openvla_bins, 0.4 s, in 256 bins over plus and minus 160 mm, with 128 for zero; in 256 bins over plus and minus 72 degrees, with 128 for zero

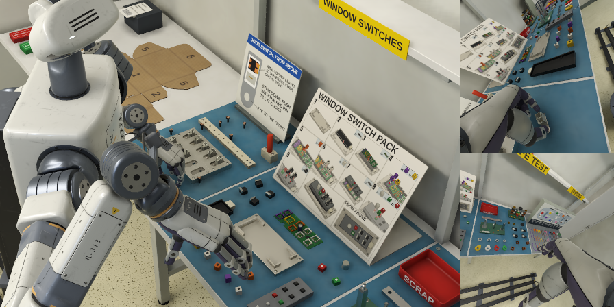R -37 168 1141, 0 78 63, 100 3 -4, 96, tips 15 -12 123, 21 106 124, 4 106 125, -13 107 122, -28 104 102. L -171 79 2085, 5 79 61, -93 -19 32, 18, tips 15 -24 124, 16 -70 125, 7 -44 74, -10 -40 66, -21 -39 60. Base. Camera 1392, 0 -78 -63

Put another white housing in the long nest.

128 128 128 128 128 128 255 128 128 128 128 128 128 128 128 128 128 128 128 128 128 128 128 128 128 128 128 128 30 128 124 128 128 131 128 128 128 128 128 128 128 128 128 128 128 128 128
